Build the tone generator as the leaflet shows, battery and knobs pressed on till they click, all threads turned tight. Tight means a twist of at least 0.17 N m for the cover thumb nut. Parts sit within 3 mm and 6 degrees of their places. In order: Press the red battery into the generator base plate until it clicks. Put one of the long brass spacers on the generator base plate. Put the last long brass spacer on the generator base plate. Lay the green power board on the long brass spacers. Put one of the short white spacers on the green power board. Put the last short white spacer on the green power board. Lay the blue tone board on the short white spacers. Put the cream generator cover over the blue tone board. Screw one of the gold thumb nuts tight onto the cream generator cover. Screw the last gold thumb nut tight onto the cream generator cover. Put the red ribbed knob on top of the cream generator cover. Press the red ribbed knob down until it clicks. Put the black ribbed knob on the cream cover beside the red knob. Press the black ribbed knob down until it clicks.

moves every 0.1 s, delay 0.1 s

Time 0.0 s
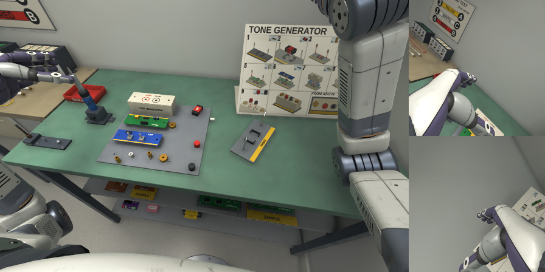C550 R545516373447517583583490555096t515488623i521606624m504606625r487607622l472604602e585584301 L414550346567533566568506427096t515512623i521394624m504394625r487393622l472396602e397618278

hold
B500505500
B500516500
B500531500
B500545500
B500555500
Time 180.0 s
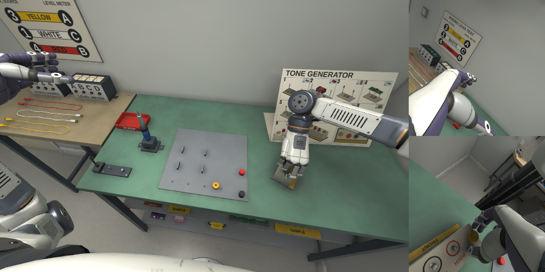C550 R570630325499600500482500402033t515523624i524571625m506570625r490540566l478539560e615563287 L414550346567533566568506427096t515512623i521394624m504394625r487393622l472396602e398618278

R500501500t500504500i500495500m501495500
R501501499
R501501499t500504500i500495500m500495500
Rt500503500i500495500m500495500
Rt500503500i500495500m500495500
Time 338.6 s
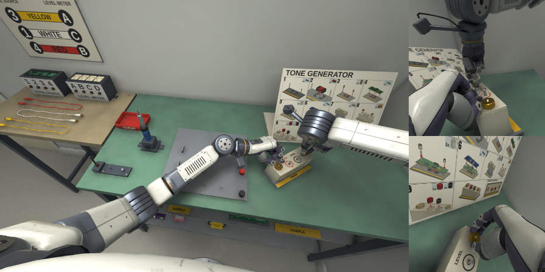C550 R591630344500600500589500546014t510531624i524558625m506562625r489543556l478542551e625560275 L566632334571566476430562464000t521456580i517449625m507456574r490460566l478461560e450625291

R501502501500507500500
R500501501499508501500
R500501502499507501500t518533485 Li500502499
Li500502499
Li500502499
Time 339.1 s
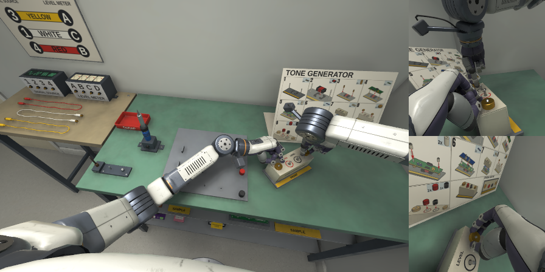C550 R591630344499600500592501538014t511531624i524558625m506563625r489543556l478542551e624561276 L566632334571566476430562464000t521456580i517449625m507456574r490460566l478461560e450625291

Li500502499
Rt492517492i498487495 Li500502499
Rt491511495m500488495
R497500499500500500500i498487495 Li499500499
R497500500t492513494i498486495m500487495 Li499499500
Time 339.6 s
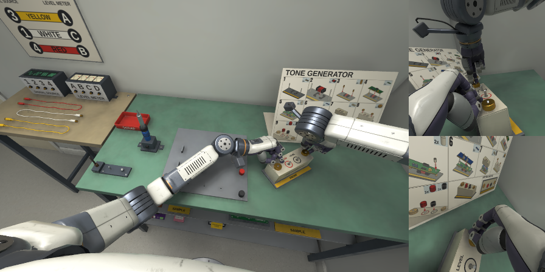C550 R592630344500600500593500536000t527550618i523555624m506558623r489543556l478542551e623561276 L566632334571566476430562464000t521456580i517451625m507456574r490460566l478461560e449625291

Ri498485494 L500509500
Rt492514493m499487494 Li499498500
Rt492515493i497484494m498487494 L501509500
Rt493515493 Li499497500
R498499501t492509496i498488495m500491495r500500501l501499501
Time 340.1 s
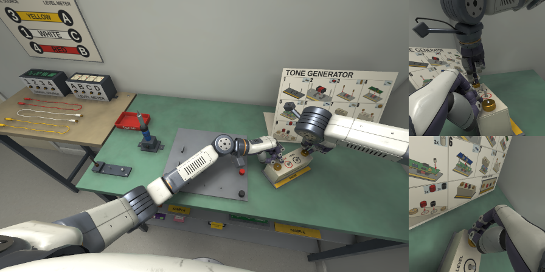C550 R592630344500600500593500536000t527550619i522555625m505556624r489543556l478542551e624561276 L566632334571566476430562464000t521456580i517452625m507456574r490460566l478461560e449625291

R498496500t491492502i501501498m501502499r500500503l501497503 Li499496500
R498491500t488476505i502513500m501513501r500499506l501497505
R498485501t488473505i501515500m501515501r500498508l500499505 Li498495501
R500485501t493478504l500500503
R501486502t498491501r500498503 Li498496501
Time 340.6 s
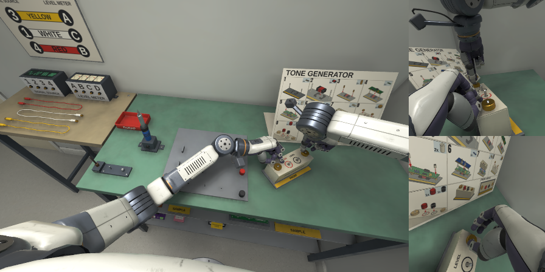C550 R591625344500600500593500536026t516527624i524568625m506569625r490541563l478539556e624560276 L566632334571566476430562464000t521456580i517450625m507456574r490460566l478461560e450625292

R501491501m500501500r500500502l501500502
Rr500500501 Li498495501
Li499497500
Rl500500502
L502509500
R501501501500496500500 L501509500i499499500
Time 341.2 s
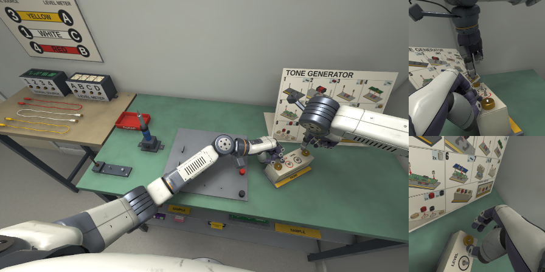C550 R591622344500600500593500537034t515522624i524571625m506572625r490541566l479539559e625558276 L566632334571566476430562464000t521456580i517448626m507456574r490460566l478461560e450625291

R501501501500486500500e507494490 L501509500
R502501501500473500500 Li499500499
R502501501500460500500
R501501501500450501500
R501501501500445501500e519493457 Li500501499
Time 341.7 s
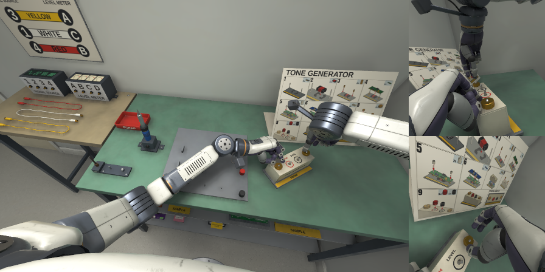C550 R591622344500600500575500566034t515522624i524571625m506572625r490541566l478539560e629556268 L566632334571566476430562464000t521456580i516448626m507456574r490460566l478461560e450625291

R501501500500446500500
R501500501500453500500e510491473 Li500502499
R501501501500458501500
R501500502500461501500 Li500502499
R501501501500463501500 Li500502499
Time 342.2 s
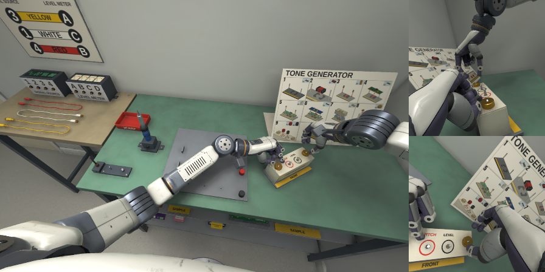C550 R591623344501600499496501600034t515522624i524571625m506572625r490541566l478539560e635553252 L566633334571566476430562464000t521456580i516448626m507456574r490460566l478461560e450625291

R502501502501465501500 L500510500i500503499
R502501502501465500500
R501501501500464500500 L500509500i500503498
R500501501500462500500
R499501501500459501500 Li500504498
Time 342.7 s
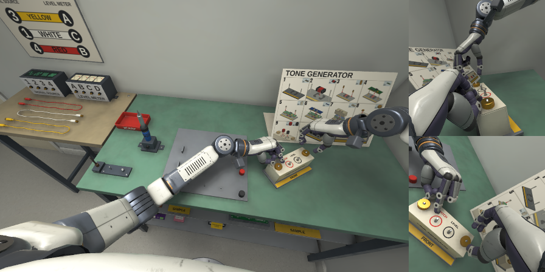C550 R592622344501600500437501577034t515522624i524571625m506572625r490541566l478539560e635554253 L566633334571566476430562464000t521456580i516448626m507456574r490460566l478461560e450625291

R500501501500453500500 Li500504498
R500501502500447500500 Li500504498
R500501502500445500500 Li500504498
R500501501499444500500e473505547 Li500504498
R500501501499444500500
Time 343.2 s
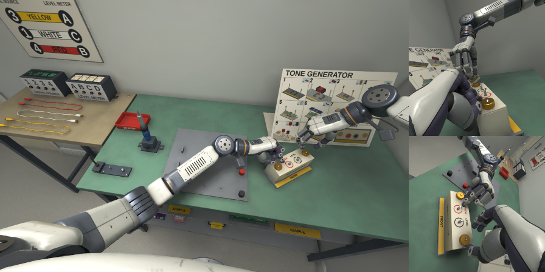C550 R591623344500600501400500503034t515522624i524571625m506572625r490541566l478539560e628560269 L566633334571566476430562464000t521456580i517449625m507456574r490460566l478461560e450625291

R501502501499451500500 L500510500i500504498
R501506498499465501500e480501526
R503511497498480501500
R503513498497490502500
R502514500497495502500
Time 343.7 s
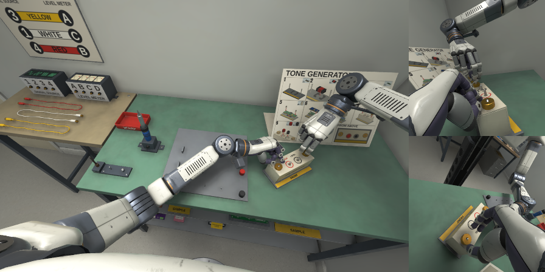C550 R592624343498600499423498436034t515522624i524571625m506572625r490541566l478539560e617561285 L566633334571566476430562464000t521456580i517449625m507456574r490460566l478461560e450625291

R501512501
R500510502500499500500 Li500504498
R501507501
R501505501 L500509500
hold
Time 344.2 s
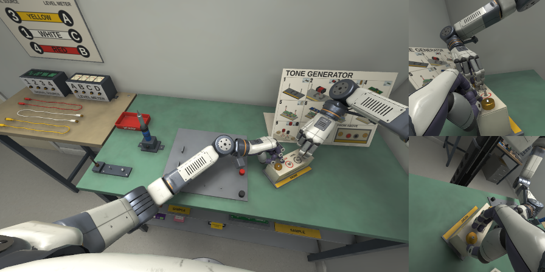C550 R591630343496600497427495432034t515522624i524571625m506572625r490541566l478539560e615564287 L566633334571566476430562464000t521456580i517449625m507456574r490460566l478461560e450625291

hold
hold
hold
R501501502t500503500i500497500m500497500
R502502502t500505500i500495500m500495500
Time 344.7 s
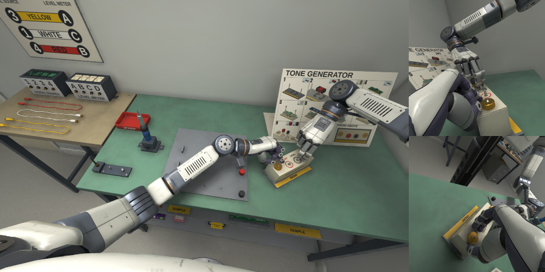C550 R592630343496600497427495432034t515522624i524571625m506572625r490541566l478539560e615564287 L566632334571566476430562464000t521456580i517450625m507456574r490460566l478461560e450625291

R502502502i500495500m500495500
Rt500504500i500495500m500495500
Rt500504500i500495500m500495500
Rt500504500i500495500m500495500
Rt500504500i500499500m500499500
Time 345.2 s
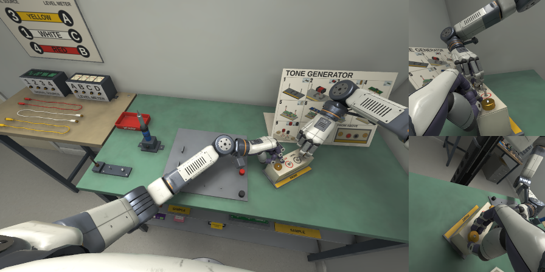C550 R592630343496600497427495432021t515528624i524564626m506565625r490541566l478539560e614565287 L566632334571566476430562464000t521456580i517450625m507456574r490460566l478461560e450625291

Rt500504499i499497499m500498499 Li500503498
Rt501514496i499493498m499493497r500500498l501500498
Rt502522492i498488496m499489495r500500497 Li500503499
Rt502524491i498487495m499488495l501500497
R500502501500501500500t502524491i498486495m500488495r500500497 Li500502499
R500502501500506500500r500500497l501500497
R500502501500511500500
R501502501499514500500r500500497l500500498
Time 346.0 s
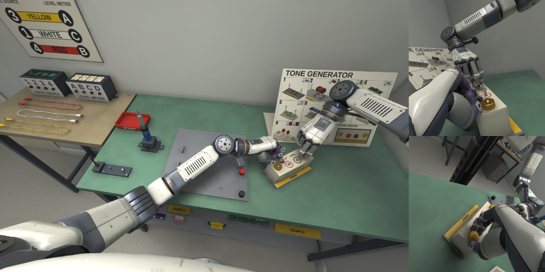C550 R592630343496600497424495435015t515532624i524562625m506562625r490540562l479539556e615565287 L566633334571566476430562464000t521456580i517450625m507456574r490460566l478461560e450625291

R501502502499515500500t504524491l500500498
R501501502500515500500
R500501502500514500500i497488496m499487495r500501498l500501498e509497490
R501501502500509501500
Rt509524491r500501498
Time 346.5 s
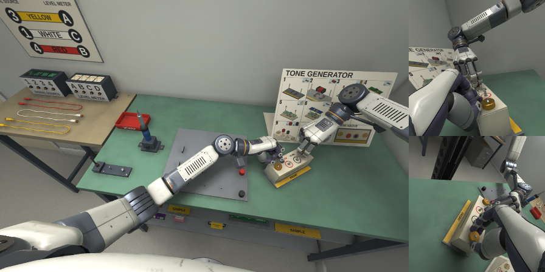C550 R592631343496600497410495456015t511532624i525561625m506563625r490540558l479540553e619565282 L566633334571566476430562464000t521456580i517450625m507456574r490460566l478461560e450625291

hold
Rt511524491m499486494r500501499l500501499 Li500502499
hold
R500502502500501500500t512527489i497487495m499484493r500502499l500501499
R500502502500504500500i497486495 Li500501499
R500502502500506500500
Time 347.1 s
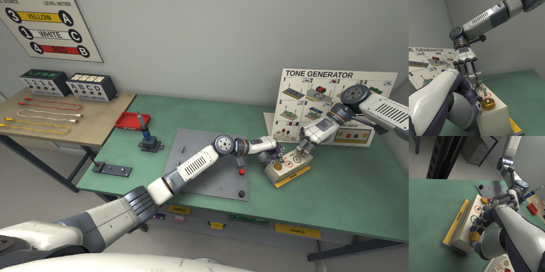C550 R592631343495600498409495459015t511532624i524561625m505563625r490543556l478542551e620565281 L566633335571566476430562464000t521456580i517450625m507456574r490460566l478461560e450625291

R500502502500506500500t512528489 Li500501499
R500502502500504500500 Li500501499
Rt513528488 Li500501499
Li500501499
R501502502500501500500 Li500501499
Rt515528488i496485494
hold
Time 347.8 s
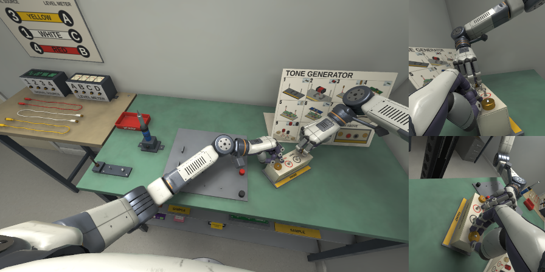C550 R592631343495600498407495465014t511532623i525560625m505563625r490543556l478542551e621565280 L566633335571566476430562464000t521456580i517450625m507456574r490460566l478461560e450625291

R500502503500500500500
R499502504500498500500
R498501506500495500500
R497501508500493500500
R497502510500492500500
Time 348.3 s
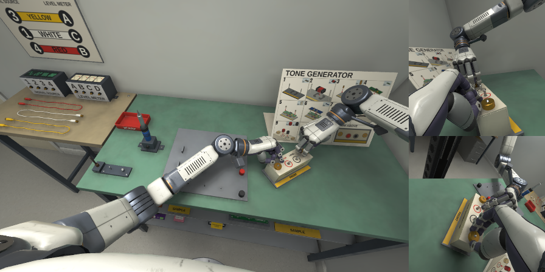C550 R592631344495600498408495461015t512532624i525561625m505562625r490543556l478542551e620565281 L566633335571566476430562464000t521456580i517450625m507456574r490460566l478461560e450625292

R495501511500492500500 Li500501499
R495501510500491500500i495478491m501493496
R495501509500491500500i495476490m501503501
R495501509500492500500t503524490i496477492m500501501
R495501509501493500500i497479493m500499500 Li500500499
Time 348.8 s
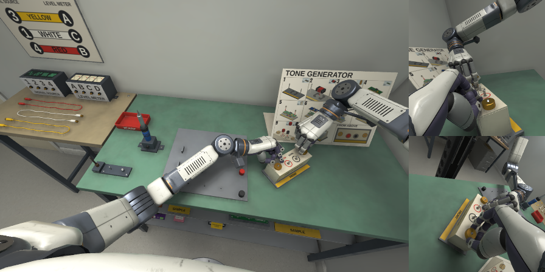C550 R590631347496600497415495447010t522534623i524566626m505551620r490543556l478542551e613566288 L566633335571566476430562464000t521456580i517450625m507456574r490460566l478461560e449625292

R496501508501495500500t501523491
Rt499523491i495477492
hold
hold
hold
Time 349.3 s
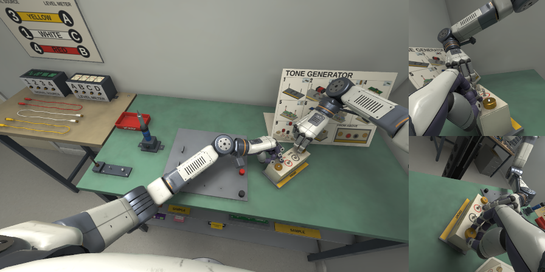C550 R589631349496600497419495441009t521534623i523567626m505550620r490543556l478542551e610566291 L566633335571566476430562464000t521456580i517450625m507456574r490460566l478461560e450625292

hold
hold
Rt501523490i498476491
hold
Rt500518494i497482494
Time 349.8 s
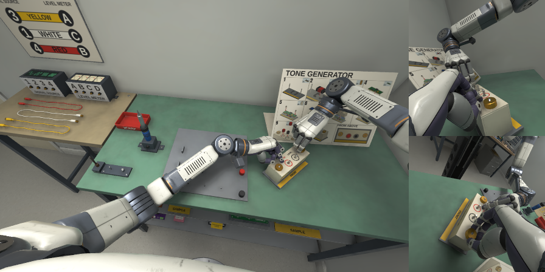C550 R589630349496600497419495441009t520534623i524566626m505550620r490543556l478542551e610566291 L566633335571566476430562464000t521456580i517450625m507456574r490460566l478461560e450625291

R502501500t500506498i497494499
R504500498t500499500i499502500m500501500 Li499499500
R504500498t501497500i499504500m500504501
R503498498t501496500i499505500m500506501
R502491499t498490500i499507499m500519504r500498504l501498504
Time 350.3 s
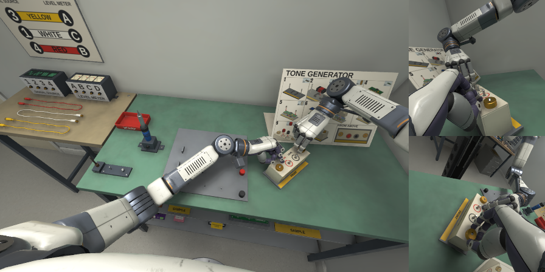C550 R589630349496600497419495441013t519531624i524569627m505550619r490543556l478542551e611566290 L566633334571566476430562464000t521456580i517449625m507456574r490460566l478461560e450625291

R502484500t497492500i500502499m501523505l500499503
R501477501t496495500r500498506l501498506e504486500
R501474501m501505502l500499503 Li500500499
R501483501i500499500m500499501r500500504l500500503
R501495501r500500502l500500502 Li500501499
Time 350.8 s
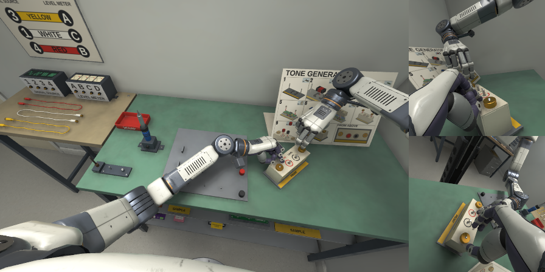C550 R590621348496600497419495441036t516522624i523573626m506574625r490541562l479539556e613560289 L566632334571566476430562464000t521456580i517449625m507456574r490460566l478461560e450625291

Ri500499500r500500502 Li500501499
Rr500500502l501500502
hold
Rt499499501i500502501m500499500 Li500502499
Rt499492502i499510502m499490494 Li500502499
Rt499480502i496522501m499476477 Li500502499
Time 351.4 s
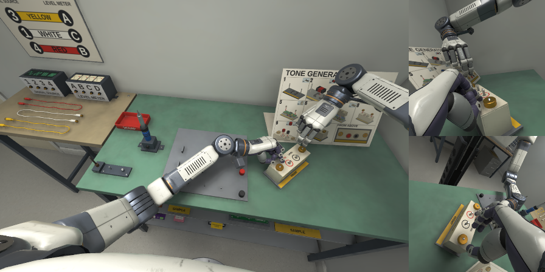C550 R590619348496600497419495441036t515521625i523573626m506571625r490541566l479539560e613560289 L566632334571566476430562464000t521456580i517448626m507456574r490460566l478461560e450625291

Rt500472499i493528498m500476462 Li500502499
Rt501475497i494522496m501486463 Li500502499
Ri496511497m501496478
Rm501498491 Li500503499
Rt500498499m500499494
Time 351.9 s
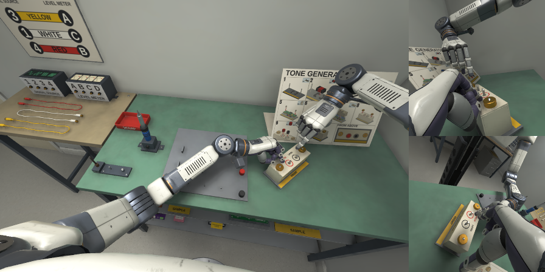C550 R590619348496600497419495441070t516489623i516604624m506544580r490541566l479539560e613560289 L566632334571566476430562464000t521456580i517448626m507456574r490460566l478461560e450625291

hold
Rt499511501i499489501 L500507499
Rt499517501 L500503499i500503498
Rt500516501i500486501 L501499499
Rt500513500i500487500 L501493500
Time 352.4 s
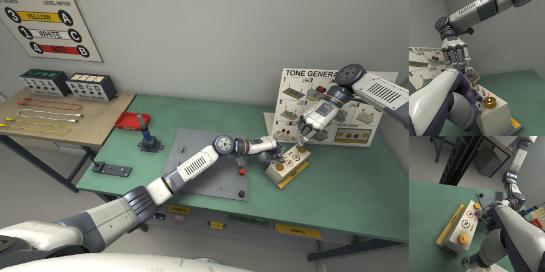C550 R590619348496600497419495441052t515501624i515594625m506543575r490541566l479539560e613560289 L566632334571567476430561464000t521456580i517450625m507456574r490460566l478461560e449625291

Rt500514500i500488500 L494488500i500501499
Rt500514500i500489500 L482484502i500499500
R496496498t500512500i500488500 L469481504i500499500
R491491496t501500500i500497500 L460476506500500501500i500499500
R487489495498504500500t501509498i501488498m500500498r500500499l500500499 L456474506499499501500i500499500
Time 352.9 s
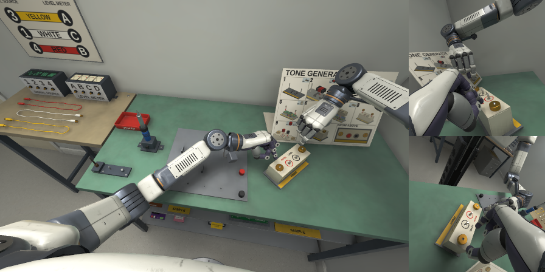C550 R589618348496600497419495441023t515521624i515575626m506543575r490541566l479539560e613560289 L557625335570567476429561464000t521456580i518455624m507456574r490460566l478461560e443624293

R487492495495514500500t500502500i500495500m500501500r500499500l500499500 L457473507498498499500i500499500
R488496495493523500500t500502500 L459474507496494497500
R489497495491529499500t500504500i501495500m500501500e513500486 L461473508494489496500i500499500
R487497494490532499500t501517496i502483495m500500497r500500498l500501498e515498483 L460472508493486495500
R484496494490533499500t500504500i500495499m500499500r499500500l500501500e516495481 L458469508493487494500
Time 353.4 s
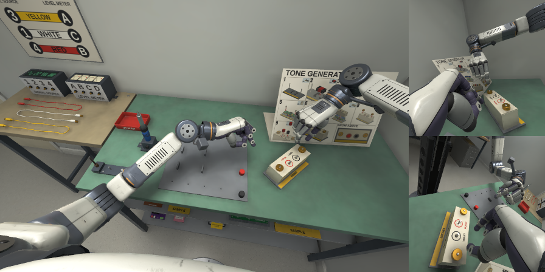C550 R582615345495599487404491473014t516526624i516566625m506544574r490540566l479539559e618559284 L535611339575563480436560452000t521457580i518455623m507456574r490460566l478461560e424623291

R483497493490533500500t499494501i499507501m500500501l500500501 L457469508494488494500i500499500
R482496492490533500500m500500502r500500501 L457469509494488495500
R481497491489533500500 L457469510493487495500
R480497491489533499500 L457469509493487495500
R480498491490533499500e513491478 L455469508493486495500
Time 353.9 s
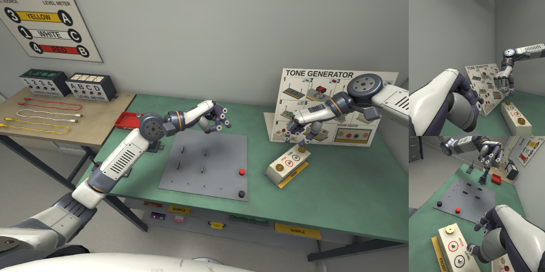C550 R572613340484595474406493532017t515524624i516569625m506543574r490540566l478539560e626557273 L513593344584554492456559432000t521457581i518456623m507456574r490460566l478461560e408621285

R481498491490533500500e512490478 L455471507493486494500
R481499490492533503500e512493476 L455473506493485494500
R482500489495533507500e513495472 L457475504492484494500
R483501489497533509500 L457475503492484494500
R483501489498534510500 L454476503493485494500
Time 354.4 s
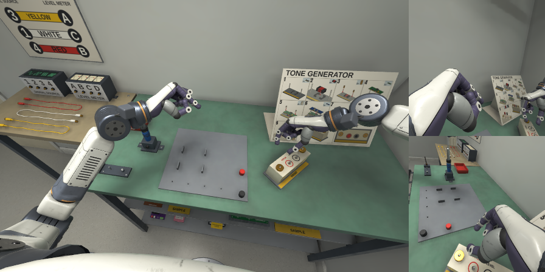C550 R562612335464590476440497580018t515524624i516569625m506543574r490540566l478539560e632553260 L490579348589545509482552416000t521457581i518456623m507456574r490460566l478461560e397619276

R483500490499530510500 L457479502494488495500
R486500491499524508500e503490486 L465485501495490496500
R488501493499520507500e502491492 L471488501495491496500
R490502494499518506500e503503492 L473489501496492496500
R490503493498518506500e503516490 L472489500496492497500e497499493
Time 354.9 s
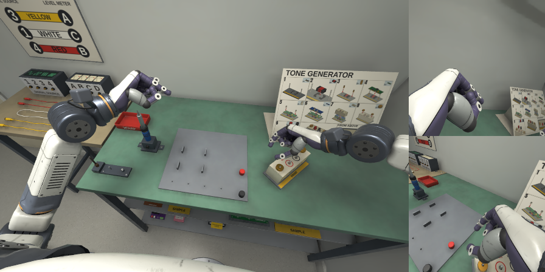C550 R553613331445583496482493598018t515524624i516569625m506543574r490540566l478539560e636550250 L471569349589539523504543410000t521457581i518456623m507456574r490460566l478461560e392618268

R491503494498520506500e502524489 L471489498496491497500e495499490
R491503495499521506500e502525490 L470490498495490496500
R491505494499523507500 L468490498495489496500
R489507493499527508500 L466490497494489496500
R487512493499528509500 L468492497494489496500
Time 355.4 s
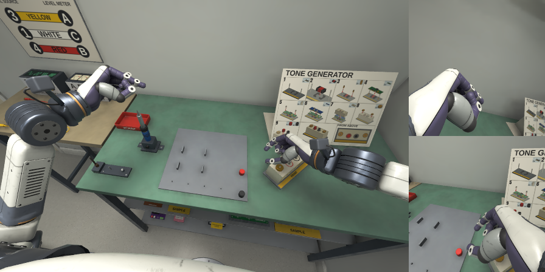C550 R548615329438577515520496598018t515524624i516569625m506543574r490540566l478539560e636561245 L455563349586536535523535409000t521457581i518456623m507456574r490460566l478461560e389617263

R485519493500524508500 L474494497496491496500
R485529493500517506500 L483496498497494497500
R489537495e489527512
R494537497 L499499500
R498530499500500500500
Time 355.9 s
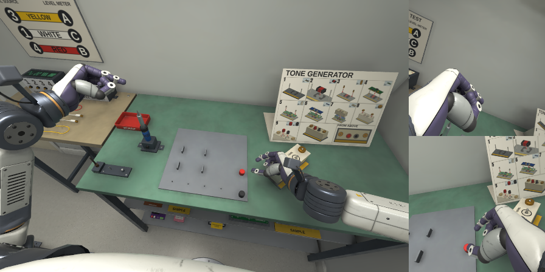C550 R541628326438571534548500588018t515524624i516569625m506543574r490540566l478539560e632576251 L445561348584534543534528410000t521457581i518456623m507456574r490460566l478461560e388617259

R499520499 L500500500
hold
R500502500
hold
hold
hold
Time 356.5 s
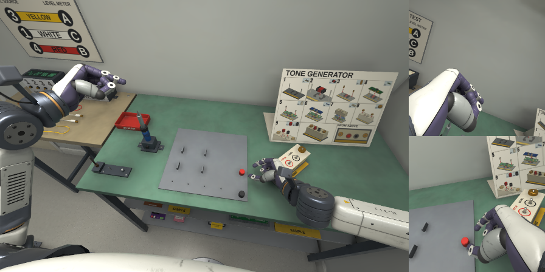C550 R541635326438570534548500588018t515524624i516569625m506543574r490540566l478539560e630581251 L445561348584534543534528410000t521457581i518456623m507456574r490460566l478461560e388617259

hold
R500499500
R500498500
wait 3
R497504501
R494509503
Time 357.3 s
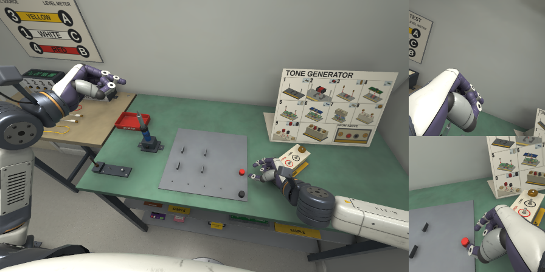C550 R541634326438570534548500588018t515524624i516569625m506543574r490540566l478539560e630581251 L445561348584534543534528410000t521457581i518456623m507456574r490460566l478461560e388617259

R491514505
R489516506
R489516506
R490514505e491511511
R492511504e493507509
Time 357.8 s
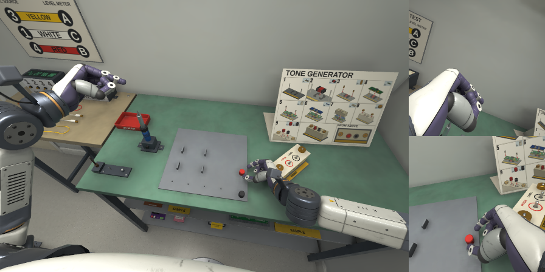C550 R537641328438571534548500588018t515524624i516569625m506543574r490540566l478539560e626587255 L445561348584534543534528410000t521457581i518456623m507456574r490460566l478461560e388617259

R495507503
R497504501
hold
hold
hold
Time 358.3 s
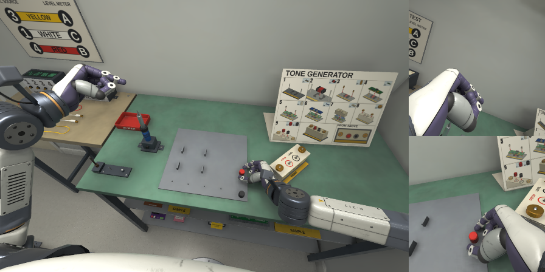C550 R534644329438570534548500588018t515524624i516569625m506543574r490540566l478539560e624589258 L445561348584534543534528410000t521457581i518456623m507456574r490460566l478461560e388617259

Rt500505500i499497500
hold
Ri500497500
Rt500503500i500496500
Rt500503500
Rt500503500i500496500
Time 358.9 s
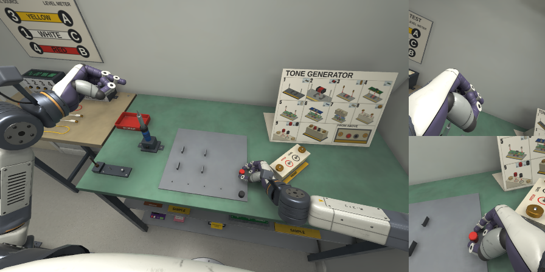C550 R534644329438570534548500588010t515529624i515565625m506543574r490540566l478539560e624589258 L445561348584534543534528410000t521457581i518456623m507456574r490460566l478461560e388617259

Rt500503500i500496500
Rt500503500i500496500
Rt500502499i500498499
Rt501506498i501494498m500500498r500501498l500501498
Rt501509497i502492497m500500497r500500497l501500497
Rm500500497r500500497l501501497
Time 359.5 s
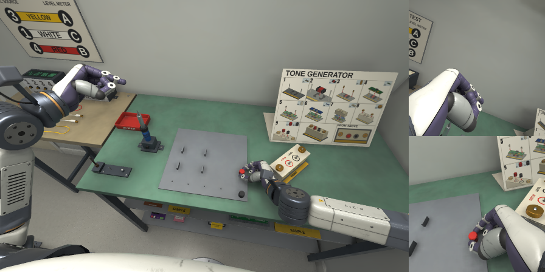C550 R534644329438570534548500588006t515531624i515562625m506544573r490540565l478539559e624589258 L445561348584534543534528410000t521457581i518456623m507456574r490460566l478461560e388617259

R500497500t500509498i501491498m500500497r500500497l501501497
R500493500m500500497r500500497
R500486500t501509498m500500497r500500497l500500498
R500478500t501510497i501490497m500500497r500500497l500500498
R503468501t501511497m500500497l500500498
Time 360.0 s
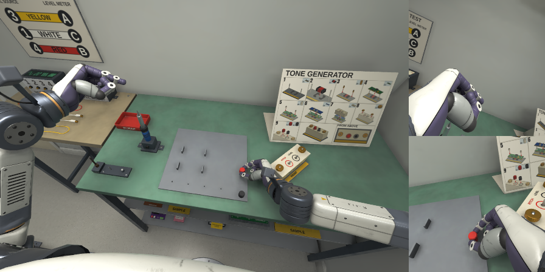C550 R534640329438571534548500588005t515532624i515562625m506544568r490540560l479540554e625588258 L445561348584534543534528410000t521457581i518456623m507456574r490460566l478461560e388617259

R506459501t501507498i501493498m500500497r500501498l500501498e510476501
R515456501500499500500t501504499i501495499
R527461502500496500500r499502500
R540471503500494500500m500500501l500500501
R548483503500494500500t500506499
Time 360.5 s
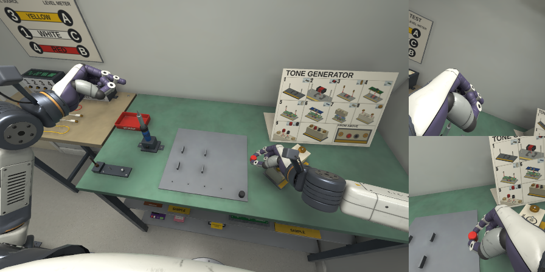C550 R542621330437571532545500589006t515532624i516562626m506544565r490542558l478541552e631575254 L445561348584534543534528410000t521457581i518456623m507456574r490460566l478461560e388617259

R552492503500494500500r500500501
R553497504500493500500
R550503504500493500500
R543508504500494500500
R531513503
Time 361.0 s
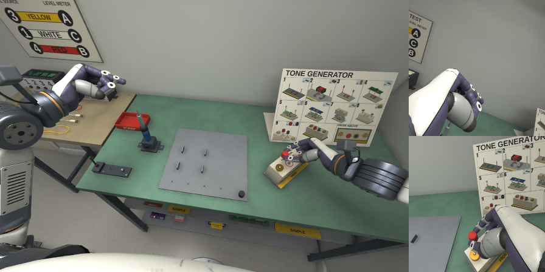C550 R568618331434571524535500594006t515532624i516562626m507544566r490542559l478541553e638560234 L445561348584534543534528410000t521457581i518456623m507456574r490460566l478461560e388617259

R517516502
R507514500t501505499
R502507500500499500500
hold
R499500500
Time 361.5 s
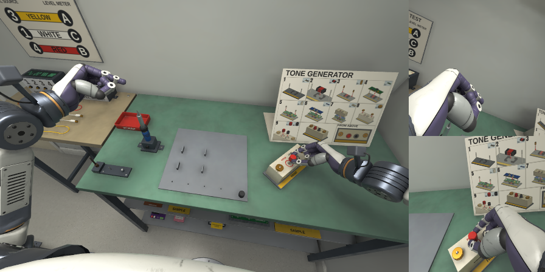C550 R575624332433571523532500595006t515532624i516562626m507544566r490542559l478541553e638560231 L445561348584534543534528410000t521457581i518456623m507456574r490460566l478461560e388617259

hold
hold
R501502500501501501500
R502504499
R502506499501500501500
